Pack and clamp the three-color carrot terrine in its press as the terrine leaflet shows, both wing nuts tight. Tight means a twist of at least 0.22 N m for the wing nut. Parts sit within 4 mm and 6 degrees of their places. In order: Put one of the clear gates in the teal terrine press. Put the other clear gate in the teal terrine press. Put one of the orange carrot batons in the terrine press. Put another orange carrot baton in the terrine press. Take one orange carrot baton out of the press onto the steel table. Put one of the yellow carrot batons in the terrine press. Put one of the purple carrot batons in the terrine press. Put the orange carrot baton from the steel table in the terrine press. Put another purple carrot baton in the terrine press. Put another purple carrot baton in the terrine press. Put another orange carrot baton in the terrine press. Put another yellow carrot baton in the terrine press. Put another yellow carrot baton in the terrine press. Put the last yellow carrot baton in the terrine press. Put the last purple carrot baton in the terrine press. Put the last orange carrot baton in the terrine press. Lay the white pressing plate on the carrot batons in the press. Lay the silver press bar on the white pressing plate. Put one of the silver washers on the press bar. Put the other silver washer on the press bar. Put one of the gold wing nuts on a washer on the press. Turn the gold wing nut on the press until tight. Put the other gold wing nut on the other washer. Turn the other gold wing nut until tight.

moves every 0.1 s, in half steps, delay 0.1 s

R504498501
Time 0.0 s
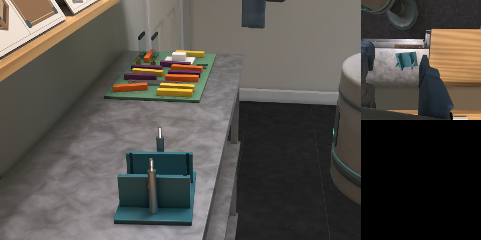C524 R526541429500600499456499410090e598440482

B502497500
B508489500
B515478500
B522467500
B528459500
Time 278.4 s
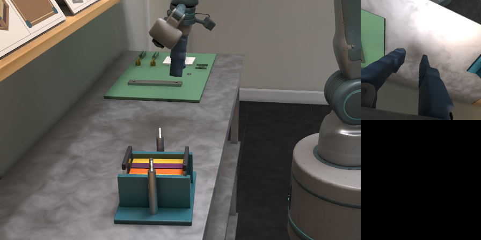C524 R495604563487599504487503401037e595519557

R505514625500500500500
R505514625500502500503
R504516626
R504516626
R505516625
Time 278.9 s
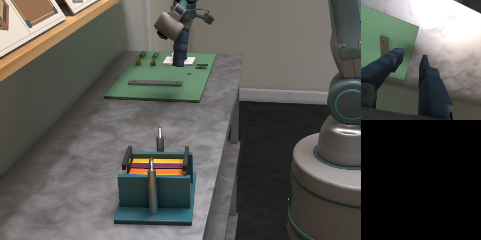C524 R496609597487599503486501401040e591520564

R505516625
R503516625500502500500
R503516625
R504516626
R504516623
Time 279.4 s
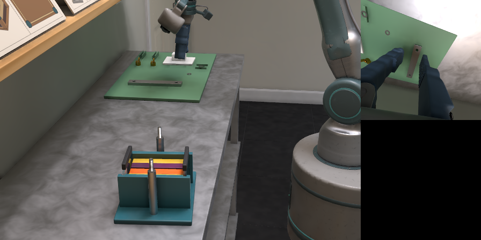C524 R497614631487599502486500401040e581524578

R504518623
R504518623500502500500
R504516623
R502516622
R503516612
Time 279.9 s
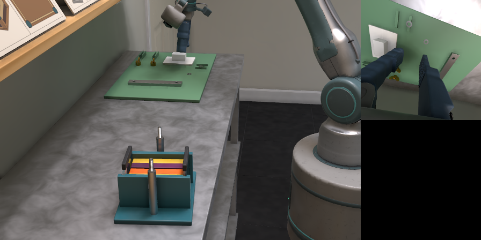C524 R498618665487599501485500401040e571535597

R504514598
R502508571
R502504542
R501500518
R500498503500502500500
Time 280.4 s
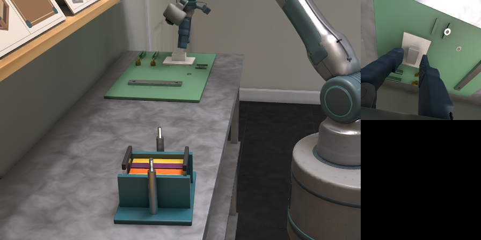C524 R498622688487599502485500401040e566547613

R500496497
hold
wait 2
R501498496
R499498494
R499496494
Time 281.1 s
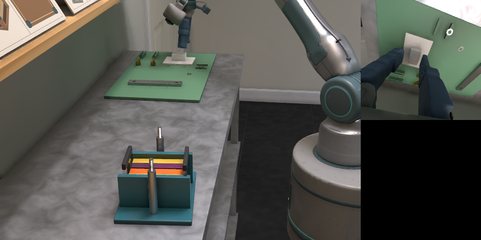C524 R498622689487599502484500401040e566548613

hold
hold
hold
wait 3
R494510498
R486526499
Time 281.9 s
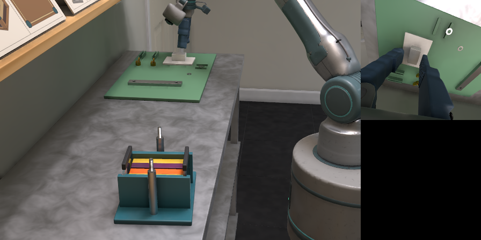C524 R498622688487599502484500401040e566548613

R482538501
R482542501503502500500
R488536503
R493528502
R500514500
